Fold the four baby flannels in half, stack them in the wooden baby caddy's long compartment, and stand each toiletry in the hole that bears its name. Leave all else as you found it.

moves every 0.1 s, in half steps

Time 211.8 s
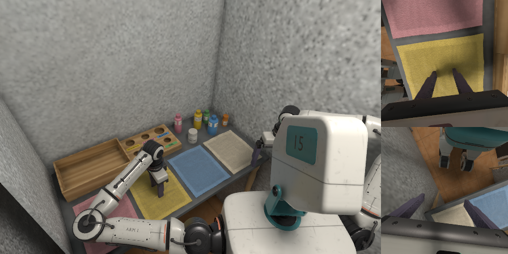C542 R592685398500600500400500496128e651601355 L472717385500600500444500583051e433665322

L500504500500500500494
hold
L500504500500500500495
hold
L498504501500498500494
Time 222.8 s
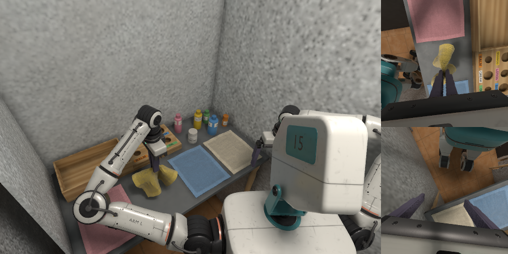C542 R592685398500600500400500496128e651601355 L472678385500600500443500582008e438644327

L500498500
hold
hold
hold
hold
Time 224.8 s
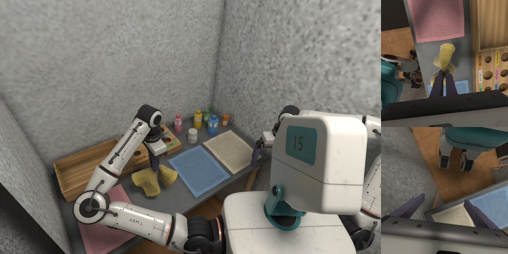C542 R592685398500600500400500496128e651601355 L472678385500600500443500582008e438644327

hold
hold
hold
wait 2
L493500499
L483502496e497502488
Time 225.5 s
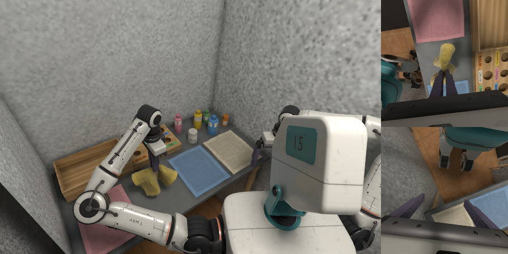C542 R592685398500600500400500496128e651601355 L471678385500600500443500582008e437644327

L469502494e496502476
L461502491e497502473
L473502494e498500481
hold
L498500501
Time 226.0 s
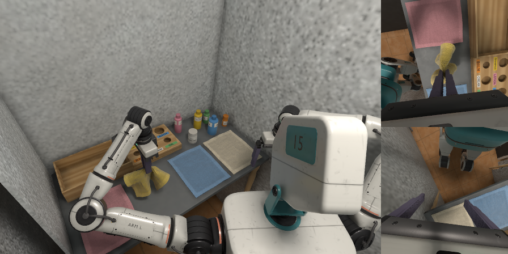C542 R592684398500600500400500496128e651601355 L465678383500600500443500582008e437645322

hold
L500500500
hold
hold
hold
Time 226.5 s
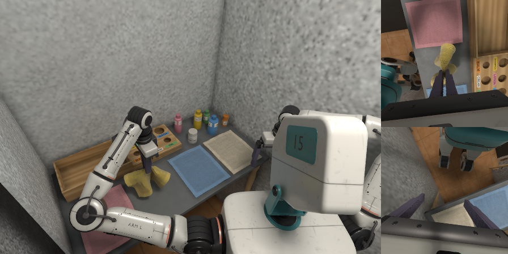C542 R592685398500600500400500496128e651601355 L465678383500600500443500582008e437645322

hold
hold
hold
hold
hold
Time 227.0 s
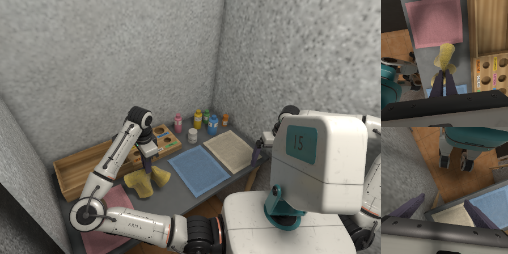C542 R592685398500600500400500496128e651601355 L465678383500600500443500582008e437645322

hold
hold
hold
hold
hold
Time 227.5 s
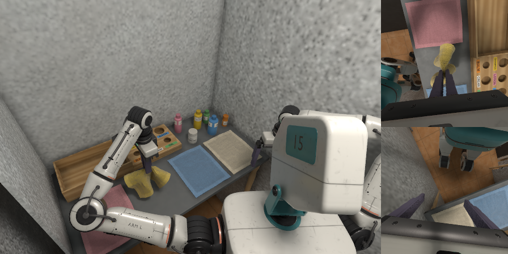C542 R592685398500600500400500496128e651601355 L465678383500600500443500582008e437645322

hold
hold
hold
hold
hold
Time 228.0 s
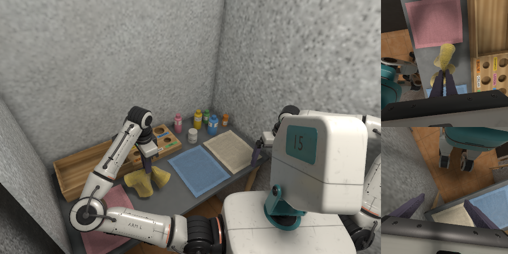C542 R592685398500600500400500496128e651601355 L465678383500600500443500582008e437645322

hold
hold
hold
hold
hold
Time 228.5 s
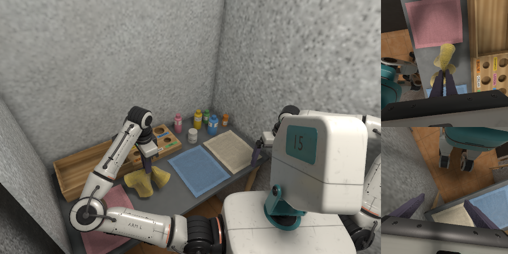C542 R592685398500600500400500496128e651601355 L465678383500600500443500582008e437645322

hold
hold
hold
hold
hold
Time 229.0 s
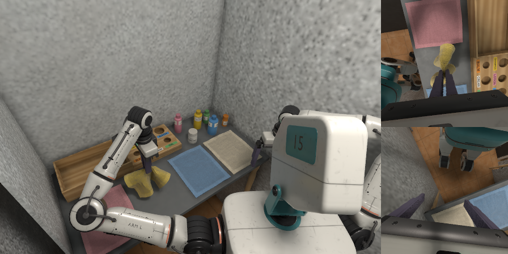C542 R592685398500600500400500496128e651601355 L465678383500600500443500582008e437645322

hold
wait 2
L501500502 B500500501
R498500501 B500500502
L501500502500502500500 B500500503
R498500501 L503500503 B500500504
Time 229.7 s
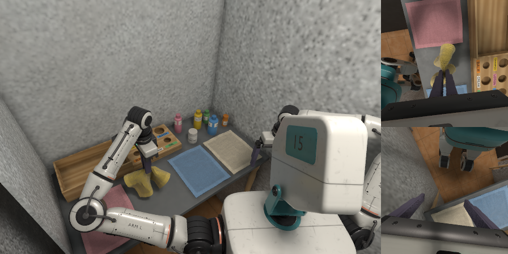C542 R591685398500600500400500495128e651601356 L464678383500600500444500583008e437644322

R497500499500498500500 L504500505 B500500505
R496500500 L504500505 B500500506
R496500502 L505500507500502500500 B500500507
R496500502 L506500508 B500500508
R498500501500498500500 L507498510500504500500 B500500510
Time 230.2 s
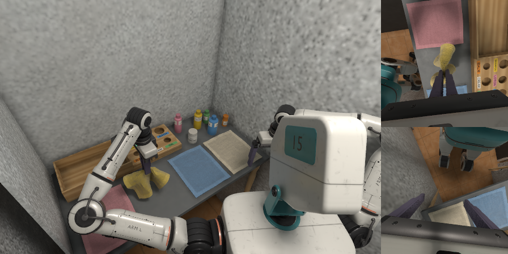C542 R588685399500600500400500492128e649601358 L464678382500600500443500582008e437643320

R497500499 L507498512 B500500511
R496500500 L508500514500504500500 B500500511
L512500517500504500500 B500500512
R498500501 L512500519500504500500 B500500513
R498500501 L512500517500504500500 B500500514
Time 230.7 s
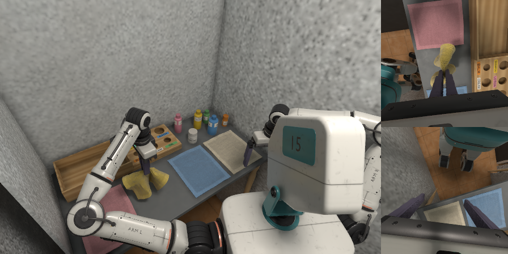C542 R583685400500600500401500487128e646601362 L463678381500600500442500582008e438639316

R498500501500498500500 L514500518502504499500 B500500515
R498500501 L516500521502506499500 B500500516
R497500499 L514500522500506500500 B500500517
R497500499 L515500524500506500500 B500500517
L517500523500506500500 B500500518
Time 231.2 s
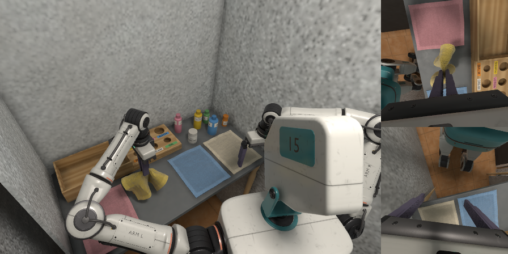C542 R576685400500600500402500480128e642601367 L463678380500600500441500581008e440634313

R498500501 L519500524500506500500e514476518 B500500519
R496500502500498500500 L518500527500508500500 B500500520
L519498529502508499500 B500500520
R498500501 L519500529502506499500 B500500521
R497500499 L522500530500508500500 B500500521
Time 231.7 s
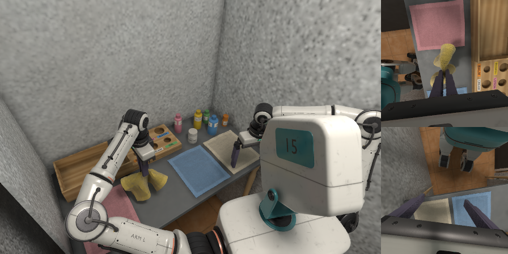C542 R569685401500600500404500471128e636602372 L462678380500600500441500580008e443629309

L522500532500508500500 B500500522
L521500532500508500500 B500500522
R498500501 L521500532502508499500 B500500523
L523500534502508499500e517482530 B500500523
L523500534500508500500 B500500524
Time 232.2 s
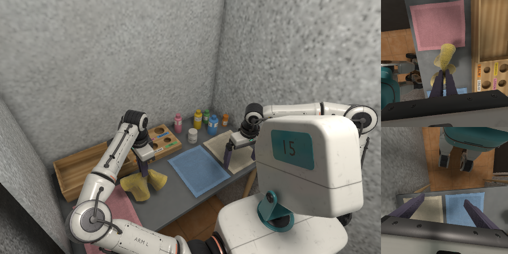C542 R560685400500600500407500463128e630602378 L462678379500600500440500580008e447624307

R499500498 L523498534500510500500 B500500524
R497500499500498500500 L524500535500510500500 B500500524
L524500535502508499500 B500500524
L524500535502510499500 B500500525
L524500535500510500500 B500500525
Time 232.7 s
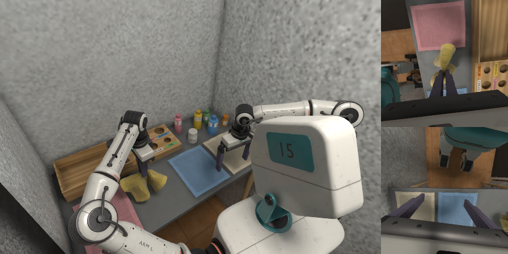C542 R551685398500600500411500454128e623602383 L461678379500600500440500580008e451622305

L525500537500510500500e519486538 B500500524
L526500539500510500500 B500500524
L525500537500508500500 B500500525
L524500535500508500500 B500500525
L524500535502510499500 B500500524
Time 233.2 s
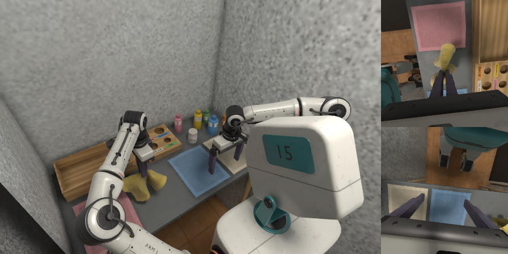C542 R542685396500600500416500445128e615602388 L461678379500600500440500580008e456619304

L527500536502510499500 B500500524
L527500536500510500500e520494537 B500500524
L525500537500508500500e520494537 B500500524
L522500536500508500500e516498537 B500500523
L524500535500510500500e515498535 B500500523
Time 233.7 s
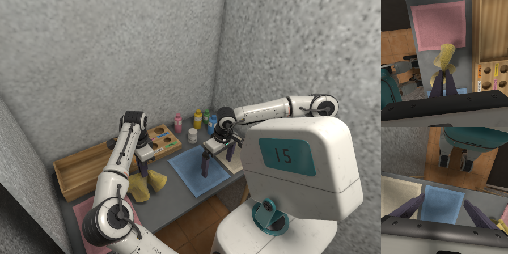C542 R535685393500600500421500439128e608602392 L462678379500600500440500580008e460619304

R503500501 L524500535502510499500 B500500523
L524500535502508499500 B500500522
L523500534500508500500 B500500521
R501500502500502500500 L523500534500508500500 B500500521
L521498532501508502500 B500500521
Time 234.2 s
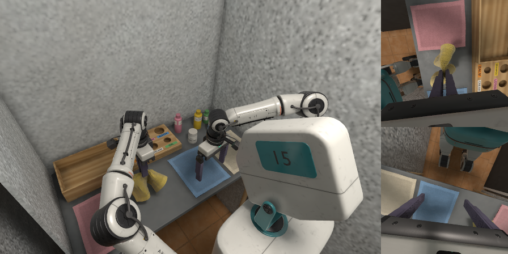C542 R528685390500600500426500432128e601602394 L462678379500600500440500580008e464619305

R502500499 L520500531501508502500 B500500520
L522500530500508500500e517500530 B500500519
R503500501 L522500530500508500500e519500529 B500500518
L519500529500508500500e515502529 B500500518
L518500527500508500500e512504528 B500500517
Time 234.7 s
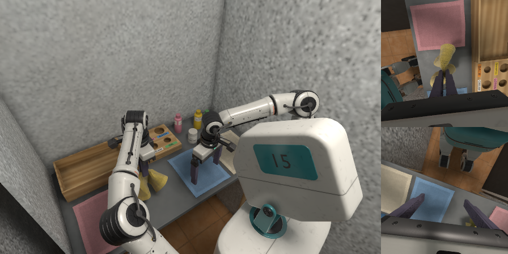C542 R522685386500600500432500427128e595602396 L462678379500600500441500581008e469620305

R501500502 L517500525502506499500e512502523 B500500516
R503500501500502500500 L517500525502506499500 B500500515
R503500501 L516500526500506500500 B500500514
R503500501 L515500524500506500500 B500500514
L514500522500506500500 B500500513
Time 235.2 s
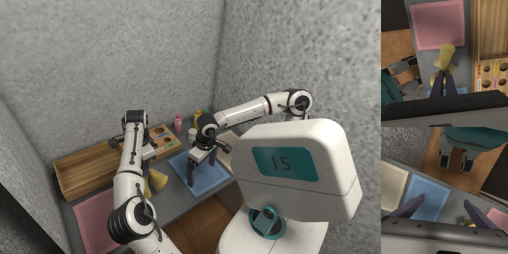C542 R518685384500600500435500424128e590602398 L462678380500600500441500581008e472621306

R503500501 L515500520500506500500 B500500512
R503500503500502500500 L514500518500504500500 B500500510
L512500517500504500500 B500500509
R503500501 L510500518500504500500 B500500509
R503500501 L509500516500504500500 B500500508
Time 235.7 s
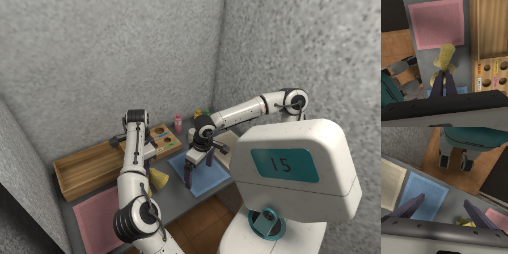C542 R516685382500600500438500422128e587602399 L463678381500600500442500581008e474623308

L510500513 B500500507
R503500503 L509500511501502502500 B500500505
R503500503500502500500 L507500510500502500500 B500500504
R503500503 L506498508500504500500 B500500503
L505500507 B500500503
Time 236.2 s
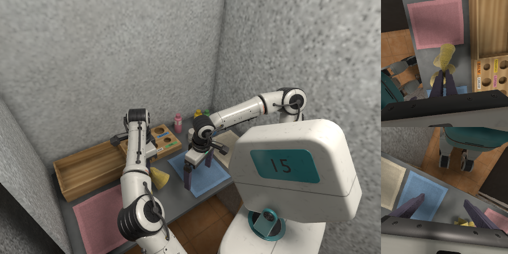C542 R515685382500600500439500421128e586602399 L464678382500600500443500582008e476624309

R501500502 L504500505
R501500502 L502500504
R503500503500502500500 L502500506
L502500504500502500500
hold
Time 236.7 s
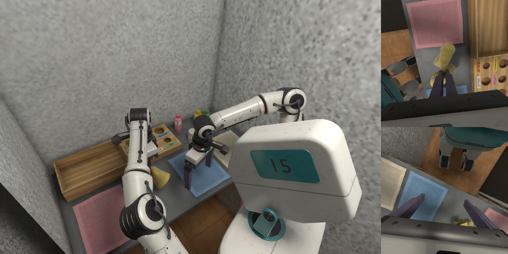C542 R515685382500600500438500421128e587602400 L464678383500600500443500582008e477624310

hold
L500500500
hold
hold
hold
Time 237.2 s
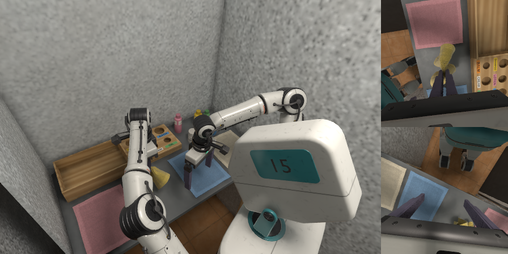C542 R515685382500600500438500421128e587602400 L464678383500600500443500582008e477624310

hold
hold
hold
hold
hold
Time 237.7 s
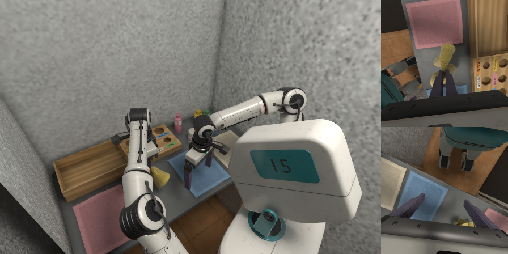C542 R515685382500600500438500421128e587602400 L464678383500600500443500582008e477624310

hold
hold
hold
hold
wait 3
R500498500500506500500
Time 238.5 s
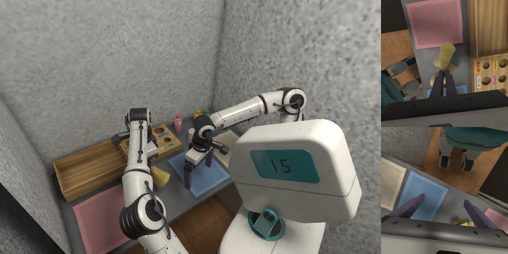C542 R515685382500600500438500421128e587602400 L464678383500600500443500582008e477624310

R500498500498512501495e500506511
R500496500497524499500e500514524
R500496500496534500491e499518529
R497494499494542501500e501518528
R499492498494546501495e501518528
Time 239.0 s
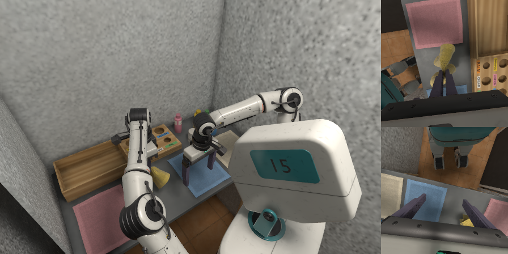C542 R515683382500600497420498440119e587605405 L464678383500600500443500582008e477624310

R497492499491548500500e502520530
R497492499491550500496e504522529
R497492499492550501500e505524531
R495492498492550501496e509514520
R495494498490548502500e513502505
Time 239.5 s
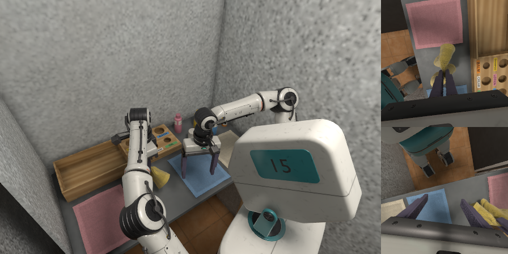C542 R515681381497600491402495479106e588610412 L464678383500600500443500582008e477624310

R495494498490548502496
R495494498488548503500e516508513
R493494499488548503496e514518522
R491494500487548501500
R491494500488550503497e518506507
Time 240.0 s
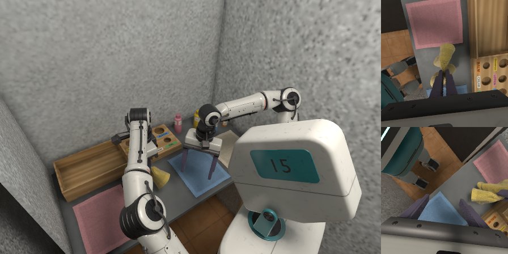C542 R513680381488598483405494530098e592612415 L464678383500600500443500582008e477624310

R490494498489550505500e520508511
R492496497486548504497e518512516
R490496498486548504500
R488496498489548505497e518508507
R488498498489548505500e514516513
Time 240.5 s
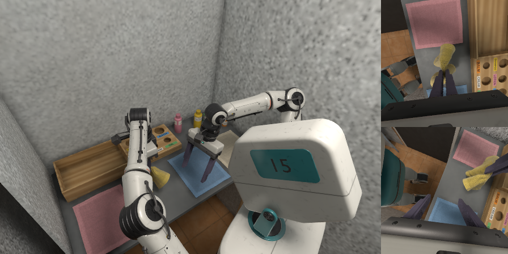C542 R510678380475595481429496571089e598614418 L464678383500600500443500582008e477624310

R487500499487548506500e515510509
R484498498487548506500e516500502
R481498497488548507495e511500500
R473498499492548512500e506498498
R466498497497546514500e497494493
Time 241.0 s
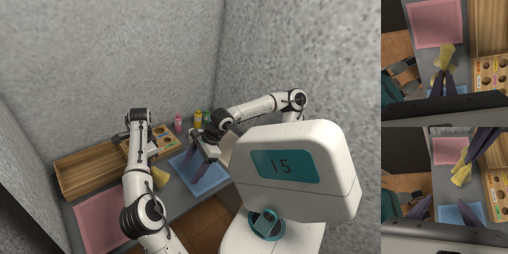C542 R505678380460591486468501595084e601615419 L464678383500600500443500582008e477624310

R461498495500544515500e484488489
R455500498500546515497e478480479
R454500498501546517500e470474471
R453500496501544517500e462474468
R455500496501538517500e462472462
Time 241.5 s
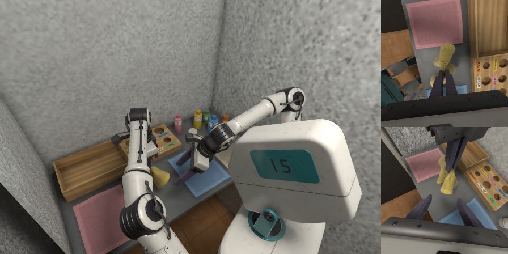C542 R493678379445584507511499599081e593610412 L464678383500600500443500582008e477624310

R462500497500534515500e463476464
R473498499500524511500e471488478
R482498499501514506500e478496490
R494500501499508503500
R498500501
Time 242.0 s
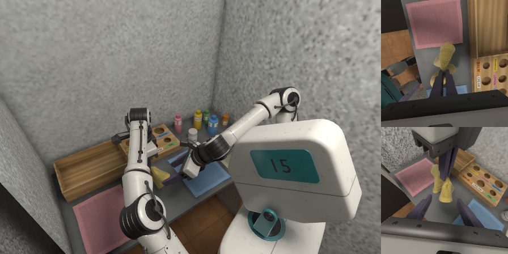C542 R486678379441579519530500595081e586606407 L464678383500600500443500582008e477624310

hold
hold
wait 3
R500504500
R496506502
R493512503
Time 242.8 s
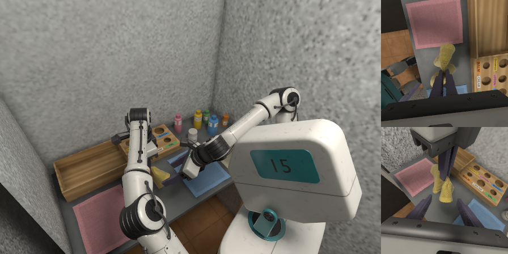C542 R485678379441579518530500595081e586606407 L464678383500600500443500582008e477624310

R489516505
R486522508
R484524509
R483524507
R483522507
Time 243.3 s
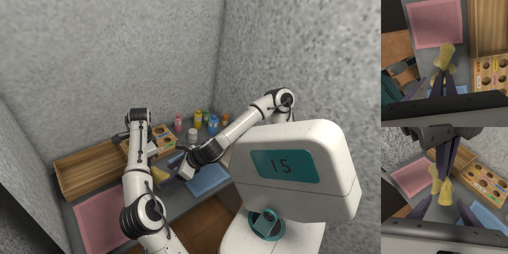C542 R482684381441579518530500595081e581608407 L464678383500600500443500582008e477624310

R483522507
R487518506
R492512506
R495506504
R498504501
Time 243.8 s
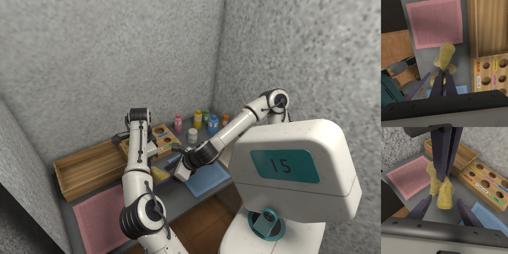C542 R479688383441579518530500595081e578609408 L464678383500600500443500582008e477624310

hold
hold
hold
R500498500500500500486
hold
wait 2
